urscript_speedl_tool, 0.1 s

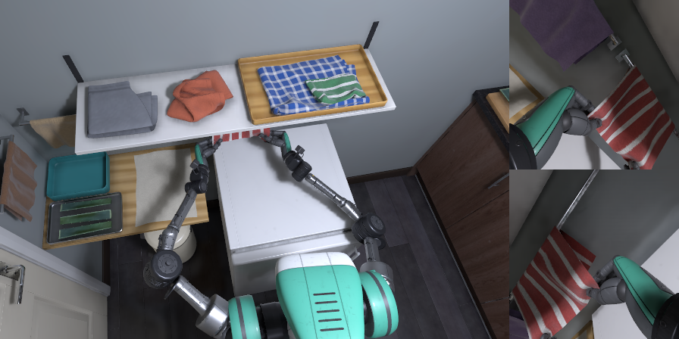R 83 1180 790, -93 5 37, 37 9 92, 0, tips 15 39 125, 22 50 125, 4 49 126, -13 47 121, -28 49 109. L -97 1170 751, 72 6 69, 69 -11 -71, 0, tips 15 -39 125, 22 -52 126, 4 -48 126, -12 -47 122, -28 -49 109. Base. Camera 1360, 4 88 47, 100 -4 0

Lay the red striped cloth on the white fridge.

speedl(in_tool([0.024, -0.065, -0.051, 0.14, -0.07, 0.20]), a=5) # right
rq_move(255) # right
set_thumb([0.000, 0.000, 0.000]) # right
set_index([0.000, 0.000, 0.000]) # right
set_middle([0.000, 0.000, 0.000]) # right
set_ring([0.000, 0.000, 0.000]) # right
set_little([0.000, 0.000, 0.000]) # right
speedl(in_tool([0.019, 0.063, -0.039, -0.05, -0.07, -0.12]), a=5) # left
rq_move(255) # left
set_thumb([0.000, 0.000, 0.000]) # left
set_index([0.000, 0.000, 0.000]) # left
set_middle([0.000, 0.000, 0.000]) # left
set_ring([0.000, 0.000, 0.000]) # left
set_little([0.000, 0.000, 0.000]) # left
set_base([0.000, 0.000, 0.00])
